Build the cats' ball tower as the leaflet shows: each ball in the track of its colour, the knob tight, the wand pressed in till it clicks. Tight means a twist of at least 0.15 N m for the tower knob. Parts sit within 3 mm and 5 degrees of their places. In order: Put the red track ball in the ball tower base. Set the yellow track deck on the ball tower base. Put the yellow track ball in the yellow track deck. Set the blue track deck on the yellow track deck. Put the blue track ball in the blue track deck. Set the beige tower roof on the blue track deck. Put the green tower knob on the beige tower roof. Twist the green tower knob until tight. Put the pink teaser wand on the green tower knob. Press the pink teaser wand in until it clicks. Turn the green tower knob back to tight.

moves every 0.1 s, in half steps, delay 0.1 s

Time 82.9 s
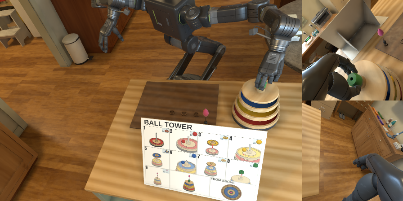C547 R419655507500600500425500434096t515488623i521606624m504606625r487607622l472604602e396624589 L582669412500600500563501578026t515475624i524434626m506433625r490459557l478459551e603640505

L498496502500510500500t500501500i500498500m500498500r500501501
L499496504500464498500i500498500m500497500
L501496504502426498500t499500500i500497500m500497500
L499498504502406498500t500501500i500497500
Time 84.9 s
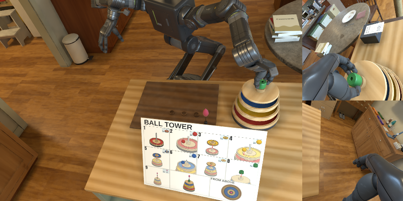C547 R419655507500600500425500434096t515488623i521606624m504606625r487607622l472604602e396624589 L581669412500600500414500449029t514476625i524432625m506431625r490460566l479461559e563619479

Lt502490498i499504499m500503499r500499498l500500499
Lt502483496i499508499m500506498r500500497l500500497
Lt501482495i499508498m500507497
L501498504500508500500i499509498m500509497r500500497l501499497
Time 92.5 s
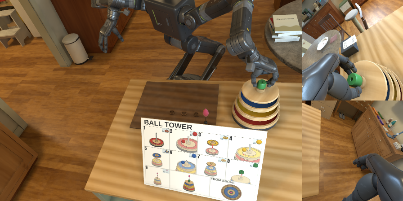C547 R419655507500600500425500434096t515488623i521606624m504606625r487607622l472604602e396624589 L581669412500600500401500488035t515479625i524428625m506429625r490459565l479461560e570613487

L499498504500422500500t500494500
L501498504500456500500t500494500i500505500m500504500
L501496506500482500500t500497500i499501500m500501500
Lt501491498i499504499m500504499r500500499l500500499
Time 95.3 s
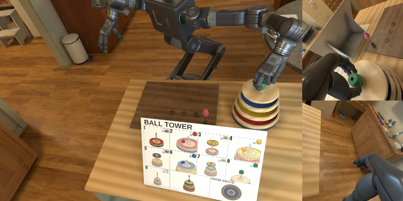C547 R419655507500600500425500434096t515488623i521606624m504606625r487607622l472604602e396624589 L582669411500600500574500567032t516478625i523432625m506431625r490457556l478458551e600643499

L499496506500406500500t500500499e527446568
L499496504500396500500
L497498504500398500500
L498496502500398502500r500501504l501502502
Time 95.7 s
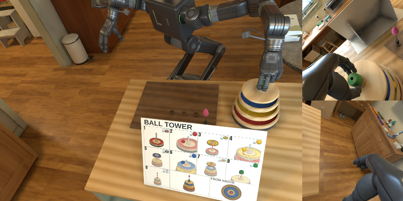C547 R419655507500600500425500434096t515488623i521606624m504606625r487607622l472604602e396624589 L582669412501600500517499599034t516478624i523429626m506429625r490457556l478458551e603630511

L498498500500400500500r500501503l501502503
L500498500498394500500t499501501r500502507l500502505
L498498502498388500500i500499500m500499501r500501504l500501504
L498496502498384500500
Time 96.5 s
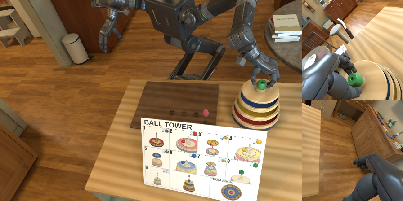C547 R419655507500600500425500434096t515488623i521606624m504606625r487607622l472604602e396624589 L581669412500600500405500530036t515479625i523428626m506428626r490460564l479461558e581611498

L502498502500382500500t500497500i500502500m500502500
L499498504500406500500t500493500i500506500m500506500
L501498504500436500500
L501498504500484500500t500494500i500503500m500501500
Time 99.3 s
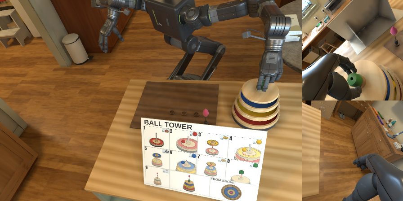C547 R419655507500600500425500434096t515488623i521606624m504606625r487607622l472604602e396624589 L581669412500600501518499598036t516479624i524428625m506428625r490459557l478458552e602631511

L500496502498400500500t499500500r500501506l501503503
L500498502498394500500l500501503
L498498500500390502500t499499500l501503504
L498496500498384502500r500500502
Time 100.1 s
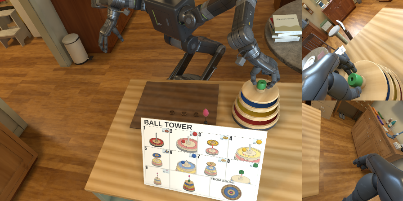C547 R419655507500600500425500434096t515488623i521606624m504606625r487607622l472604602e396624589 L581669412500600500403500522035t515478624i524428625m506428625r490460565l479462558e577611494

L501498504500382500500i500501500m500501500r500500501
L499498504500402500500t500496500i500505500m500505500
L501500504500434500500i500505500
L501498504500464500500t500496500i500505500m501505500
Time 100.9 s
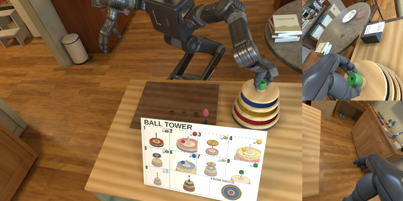C547 R419655507500600500425500434096t515488623i521606624m504606625r487607622l472604602e396624589 L581669412500600500413500451028t515475624i524433625m506432625r490460564l479461558e562618479

L499496504500504500500r500500497l501499497
L499496504500518500500i499512497m500511497r500500497
L499496504500536500500t500482495i499510497m500510497r500500497l501499498
L501496504500556500500t499486497i499508498m500508498r500500497l500500498
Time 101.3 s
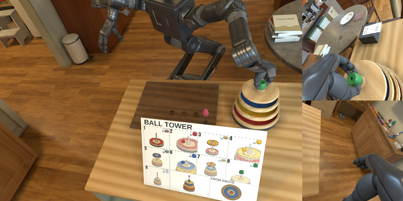C547 R419655507500600500425500434096t515488623i521606624m504606625r487607622l472604602e396624589 L581669412500600500408500462026t516474624i524433625m506432625r490460561l479460555e564616481

L501496504500572500500r500500497l500500498e552470552
L499496504500580500500t500485496l500500498
L499496504500582500500t500483495i499508498m499508497r499499498l500499498
L500496502500582502500t500481495i499509498m499509497
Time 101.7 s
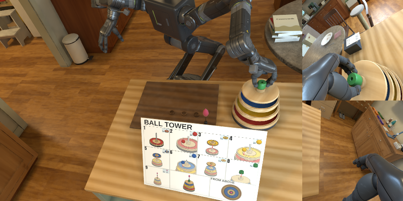C547 R419655507500600500425500434096t515488623i521606624m504606625r487607622l472604602e396624589 L581669412500600501401500512027t516474624i524433625m506433625r490460558l479459552e575611492

L500496502500582502500t501479494i498510497m499511496e559496557
L499496504498582500500t501478493i498511497r500498499l500499499
L499496504498580500500t501480494i499510497m500510496
L499496504500580500500t501478493i499511497m500511496
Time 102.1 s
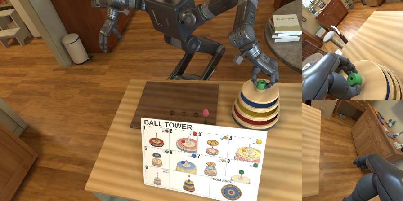C547 R419655507500600500425500434096t515488623i521606624m504606625r487607622l472604602e396624589 L581669412500600500419500558026t516474624i524433625m505433625r490458556l478458551e584611501

L500496502500580500500
L501496504500578500500
L502496502500576502500
L502496502500574502500
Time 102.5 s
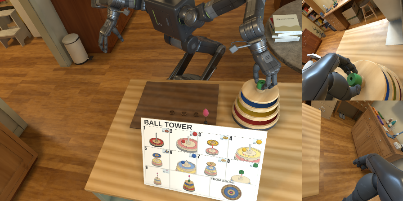C547 R419655507500600500425500434096t515488623i521606624m504606625r487607622l472604602e396624589 L581669412500600500467500594025t516474624i525434625m505433625r490458556l478458551e597619511

L502496502500570500500
L502496502500568500500
L502496502500568500500
L502496500500568500500
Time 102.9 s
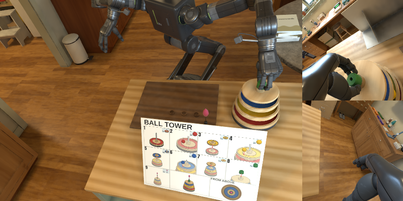C547 R419655507500600500425500434096t515488623i521606624m504606625r487607622l472604602e396624589 L581669412500600500508500600025t516474624i525435625m505433625r490458556l478458551e602627512

L502496500500570500500t499478493i498509497
L500496500500572500500
L500496500500572500500
L500496500500558500500
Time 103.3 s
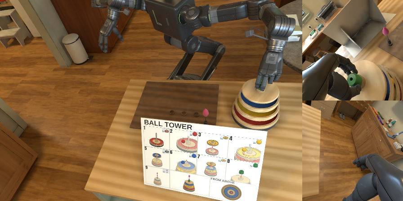C547 R419655507500600500425500434096t515488623i521606624m504606625r487607622l472604602e396624589 L581669412500600500558500581025t517474624i525435625m505433625r490458556l478458551e602640505

L500496500502538502500
L500496500502518500500
Lt497478493i498509498m501510496
L500496500500500500500
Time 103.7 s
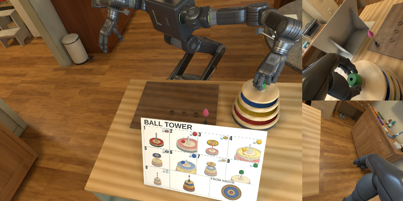C547 R419655507500600500425500434096t515488623i521606624m504606625r487607622l472604602e396624589 L581669412500600500572500569026t517474624i525434625m506433625r490458556l478458551e600642500

hold
L500498502500500500500
hold
hold
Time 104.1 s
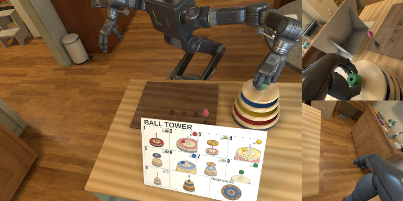C547 R419655507500600500425500434096t515488623i521606624m504606625r487607622l472604602e396624589 L581669412500600499572500569026t516474624i525434625m507433625r490458556l478458551e600643501

hold
hold
L500496500500502500500t499488497i499505499m500506498
Lt500499500i500501500m500501500
L500496500502482500500t500501500i500499500m500499500
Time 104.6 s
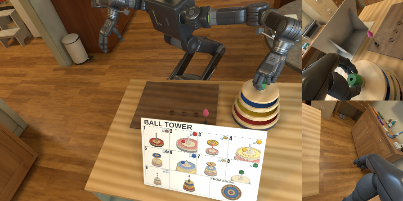C547 R419655507500600500425500434096t515488623i521606624m504606625r487607622l472604602e396624589 L581669412500600499573501568027t516476624i525434626m507433625r490458556l478458551e600643500

L500496500502454500500t499501500i500498500m500498500
L502496502502428500500t499501500i500498500m500497500
L501496504500412500500t500501500i500497500m500497500
L499496504500406500500t500502500m500497500
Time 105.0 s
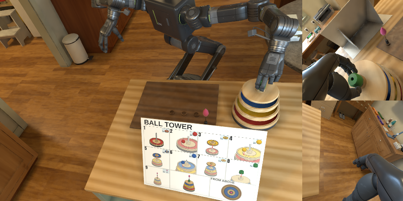C547 R419655507500600500425500434096t515488623i521606624m504606625r487607622l472604602e396624589 L582669412500600501538499592033t515478624i525431626m507430625r490458556l478458551e603636508

L497496504498406500500t500501500
L498496502498408500500i499498500r500500503l500502503
L498498502500406500500r500501504
L498498502500400502500r500503504l501502506
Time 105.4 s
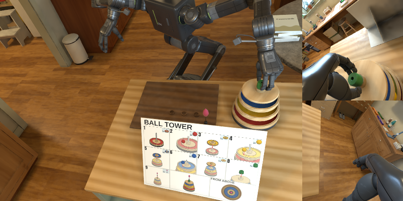C547 R419655507500600500425500434096t515488623i521606624m504606625r487607622l472604602e396624589 L582669412501600501476500597036t515479624i524429626m507428625r490458559l478460553e599622511

L500498502498396502500t500499500r500501505l500500504e438442459
L500496502498392500500r500501505l500500502
L500496500500390500500r500499503l500500502
L498498502500392500500r500500502e424488422
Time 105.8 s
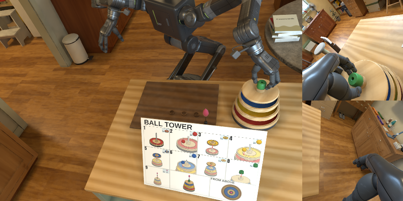C547 R419655507500600500425500434096t515488623i521606624m504606625r487607622l472604602e396624589 L582669412500600500417500556035t516478624i524428626m507428625r490460564l478460557e586612502

L500500502500392500500r500500502
L502498502500392500500l501500501
L501498504500396500500t499497500i500503500m500503500l501501501
L501498504500418500500t499495500i500506500m500505500
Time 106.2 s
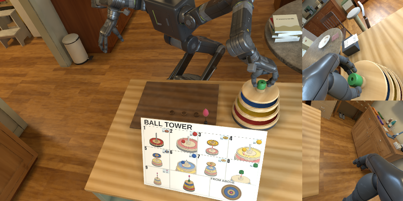C547 R419655507500600500425500434096t515488623i521606624m504606625r487607622l472604602e396624589 L582669412500600500401500486034t515478624i524429626m507429625r490460566l479461559e571614486

L499498504500448500500t500495500m500505500
L501496504500474500500t501500500i500506500m500506500
Lt501494499i499503499m500503499r500500499
Lt502485496i499506498m499506497r500500497l500499498
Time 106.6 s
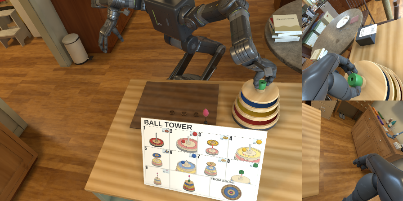C547 R419655507500600500425500434096t515488623i521606624m504606625r487607622l472604602e396624589 L582669412500600500408500462029t515477625i524434626m507433626r490460566l479461559e566617481

Lt502475493i498508497m499509496l500500497
L499498504t502475492i499510497m499510496r500500497l501500497
L499496504500510500500i499511497m500511496r500500497l501499498e501492504
L499496504500524500500t502477493r500500497l501499498e513486517
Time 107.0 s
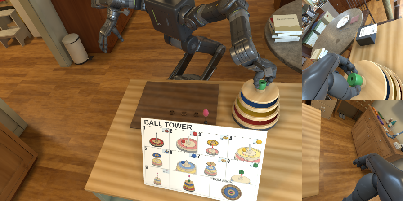C547 R419655507500600500425500434096t515488623i521606624m504606625r487607622l472604602e396624589 L581669412500600500407500462026t515474624i524434625m506433625r490460563l479461556e566617481

L499496504500544500500r500500497l500500498
L500498502498562500500r500500497l500500498
L500496502498574500500
L500496502500578502500t500484496i498508498m500508497r500499497l500499498e557488555
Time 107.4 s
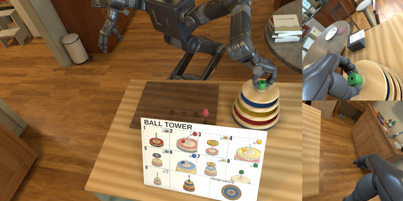C547 R419655507500600500425500434096t515488623i521606624m504606625r487607622l472604602e396624589 L581669412500600500400500494026t515474624i525434625m506433625r490460559l479460553e571614487

L500496502500578500500
L499498504500578500500
L499496504500578500500t500482495r499499499l500499499
L499496504500578500500
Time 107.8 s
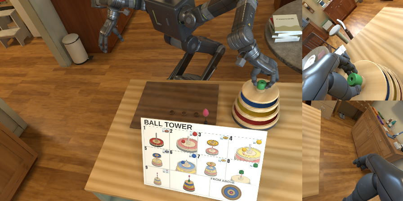C547 R419655507500600500425500434096t515488623i521606624m504606625r487607622l472604602e396624589 L581669412500600500415500552026t517474624i524434625m506433625r490459557l479459552e586613500

L499496504500578500500t498480494i498510497m500509497r499499499e550518549
L501496504500578500500t496478493i498510497m500511496r500498499
L501496504500576502500t496478493m500512496
L501496504500574502500t495478493i499510497
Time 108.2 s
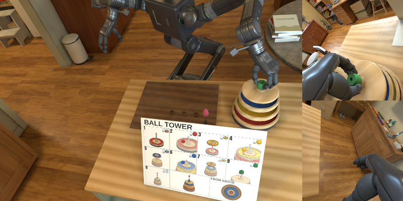C547 R419655507500600500425500434096t515488623i521606624m504606625r487607622l472604602e396624589 L581669412500600500454500589025t519473624i523435625m506432625r490457556l478458551e595618509

L505496505500562500500
L507496505500544500500t494479493i499507498m499513495
L508496503500528500500
L508496503500522500500t492480493m500513495
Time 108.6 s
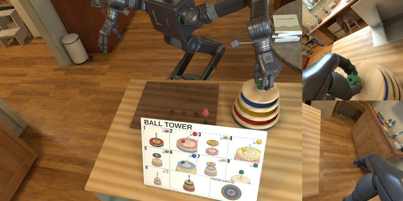C547 R419655507500600500425500434096t515488623i521606624m504606625r487607622l472604602e396624589 L580669412500600500486500599022t520472624i524437625m505432625r490457556l478458551e600624512

L508496503500520500500
L509496504500520500500t490480493
L511496504500528500500
L512496502500544498500
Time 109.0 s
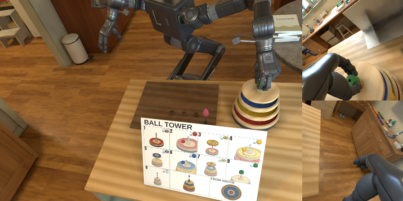C547 R418655507500600500425500434096t515488623i521606624m504606625r487607622l472604602e396624589 L579669412500600499503501600019t520470624i523440624m507433625r490457556l478458551e602628512

L514496502500558498500t489482493i500503499
L514496500500566498500
L514498500502558500500t488485494i501500500m499513495
L510498500502542500500t488488495i499502499
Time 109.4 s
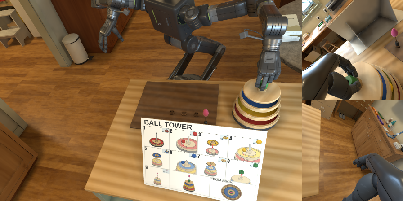C547 R419655507500600500425500434096t515488623i521606624m504606625r487607622l472604602e396624589 L580669412500600499543501590013t519465622i523442623m506434625r490457556l478458551e603637508

L510498500500530500500
L510500500500526500500t498485495i499504499m499511496
L510500500500524500500
L511500498502524500500i500503500m500510497
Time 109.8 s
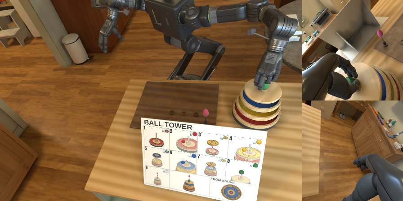C547 R419655507500600500425500434096t515488623i521606624m504606625r487607622l472604602e396624589 L580669412499600499560501580003t522460621i522446622m506437624r490457556l478458551e602641504

L511498498500522498500t496489497m500510497
L510498502502524498500t495492497i499504499m500510497
L510498502500520500500t494491497i499506498
Lm499511496
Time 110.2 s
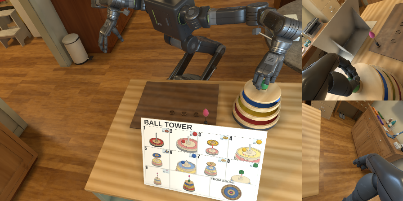C547 R419655507500600500425500434096t515488623i521606624m504606625r487607622l472604602e396624589 L580669412500600500572500570000t524455620i522444623m507439624r490457556l478458551e601642501

Lt493491497i499507498
hold
Lt493490496i499508498m499511496
hold
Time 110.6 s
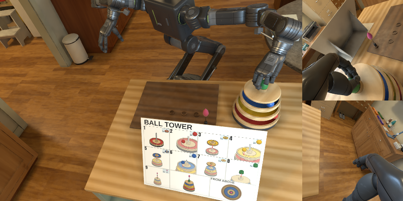C547 R419655507500600500425500434096t515488623i521606624m504606625r487607622l472604602e396624589 L580669412499600499574501568000t525455621i523445624m506440625r490457556l478458551e600643500

L502498502500500500500
Lt493489495i499509497m499512495
hold
Lt493487495
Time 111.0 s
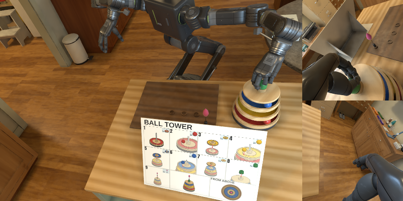C547 R419655507500600500425500434096t515488623i521606624m504606625r487607622l472604602e396624589 L579669412499600499574501567000t525456621i523446624m506442625r490457556l478458551e600643500

hold
Lt495489496i498507497m500510496
Lt493502499i500498499m500501498r500501502l501501502
Lt490519503i501488501m500488500r500502506l501502505
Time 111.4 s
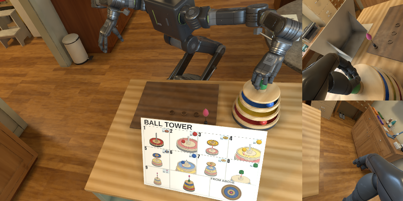C547 R419655507500600500425500434096t515488623i521606624m504606625r487607622l472604602e396624589 L579669412499600499574501567000t525456621i523445624m506441625r490457556l478459551e600643500

Lt490528503i502479501m500484500r500502509
Lt488530503i500482501m500484501l500501503
Lt487530502m500492500r500501504l500500502
Lt486523500l500500502
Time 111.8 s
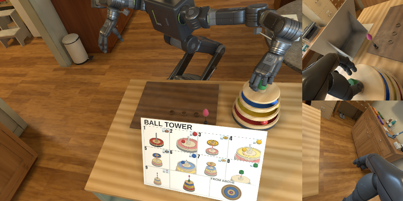C547 R418655507500600500425500434096t515488623i521606624m504606625r487607622l472604602e396624589 L579669412500600499574501567040t521480624i524425625m506425625r490459565l479460556e600643500

Lt495505500
Lt502495500l500500502
Lt504491500
Lt503493500
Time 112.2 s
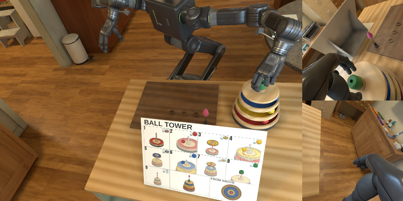C547 R419655507500600500425500434096t515488623i521606624m504606625r487607622l472604602e396624589 L580669412499600499574501568048t514486624i524423625m506424625r490460566l478460559e600643500

hold
hold
hold
hold
